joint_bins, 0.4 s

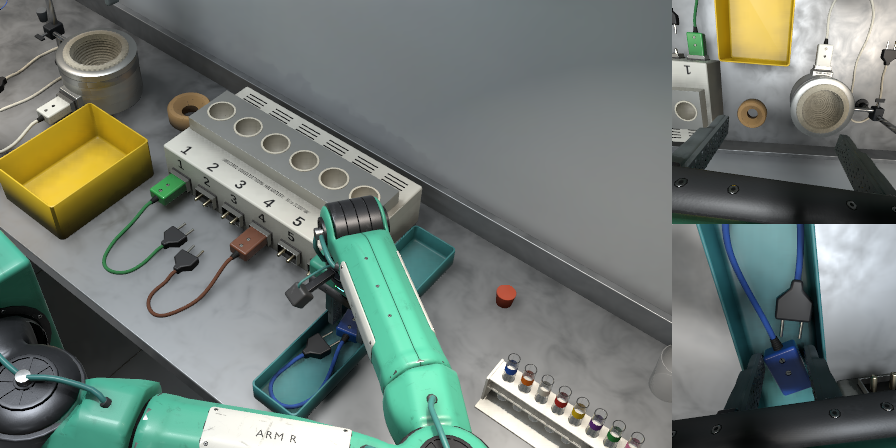R joints 88 57 -94 118 -94 86 -126, 503 -266 852, -1 -1 -100, -11 99 -1, 41. L joints 117 58 -90 102 -71 109 -134, 530 341 1120, 0 0 -100, 0 100 0, 110. Torso joints 543. Camera -23 -751 1869, 47 47 -75, 71 -70 2

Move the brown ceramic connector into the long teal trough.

143 120 141 130 148 147 137 119 128 128 128 128 128 128 128 255 128
